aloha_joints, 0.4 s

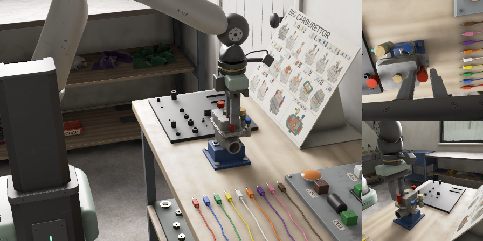R joints 88 17 -9 103 3 60 -6, -8 -476 994, 0 0 -100, -100 5 0, 27. Torso joints 462. Camera -1285 -23 1649, 87 -22 -44, -26 -96 -3
[1.545, 0.300, -0.154, 1.800, 0.055, 1.043, -0.100, 0.24, 0.462]

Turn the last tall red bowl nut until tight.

[1.684, 0.299, 0.013, 1.799, 0.000, 1.045, -0.949, 0.24, 0.463]
